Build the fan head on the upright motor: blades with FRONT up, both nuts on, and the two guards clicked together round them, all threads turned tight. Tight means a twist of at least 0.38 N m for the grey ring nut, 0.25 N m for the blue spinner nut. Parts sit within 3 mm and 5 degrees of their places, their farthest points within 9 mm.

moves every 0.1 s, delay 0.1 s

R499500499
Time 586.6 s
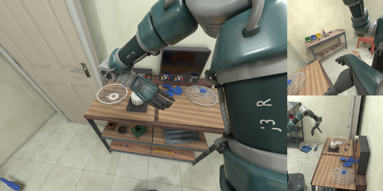C542 R516570331565564541555498416096t515488623i521606624m504606625r487607622l472604602e525497295

hold
R497504499500500502500
R494510499501501505500
R491516499501501508500
R487523498501502511500
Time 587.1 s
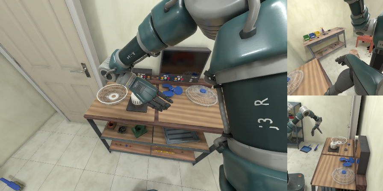C542 R514575331561568540554502416096t515488623i521606624m504606625r487607622l472604602e525499297

R483529497501503515500e503509510
R478533497501504518500e504510510
R472536496501506520500e505513513
R466539494500508523500e507516515
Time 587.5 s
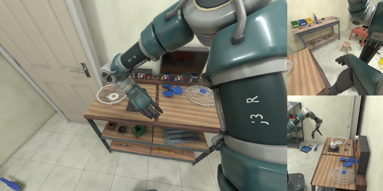C542 R504590330544581538545516412096t515488623i521606624m504606625r487607622l472604602e527503301

R461539493500510525500e508517516
R455538492500514527500e509519517
R449535492500517529500e511521517
R446531492499520530500e512523517
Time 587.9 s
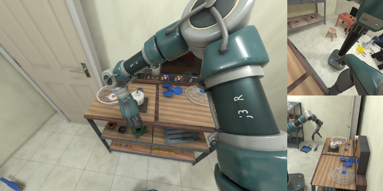C542 R484607326516593532517529406096t515488623i521606624m504606625r487607622l472604602e530511308

R443525494498523530500
R441518498497526530500
R441512503495529529500
R443506509494532528500
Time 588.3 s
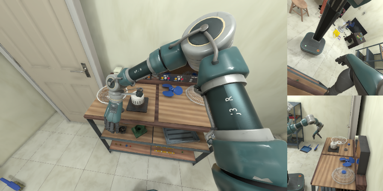C542 R458616325487595527468521408096t515488623i521606624m504606625r487607622l472604602e535522315

R448501515493534527500
R455497521492535526500
R463494528491537525500
R471493534490537523500
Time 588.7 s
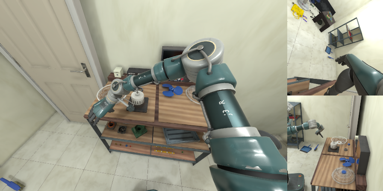C542 R437615334466590528422490438096t515488623i521606624m504606625r487607622l472604602e540534320

R480495539489537521500
R490497542489536519500
R499499542489535517500
R507502541490534515500
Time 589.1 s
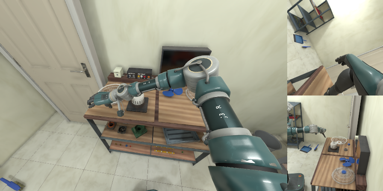C542 R431613353458584534409459490096t515488623i521606624m504606625r487607622l472604602e545547322

R512505539491533513500
R517508536491530511500
R520510531492527509500e509521500
R521510527493524508500e506519500
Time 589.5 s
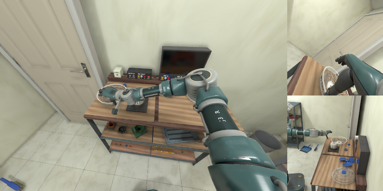C542 R439617369462583540424447537096t515488623i521606624m504606625r487607622l472604602e550557322

R520510521494521507500e506515499
R519509517495518505500e505513499
R516508512496514503500e505512499
R512507508498510502500e503508499
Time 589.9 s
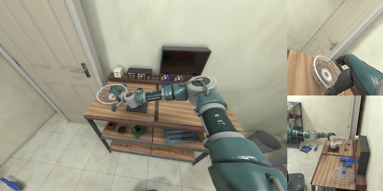C542 R447620378466584543441446560096t515488623i521606624m504606625r487607622l472604602e553562322

R506504504499506501500
R502500502
R500501499500501500500
hold
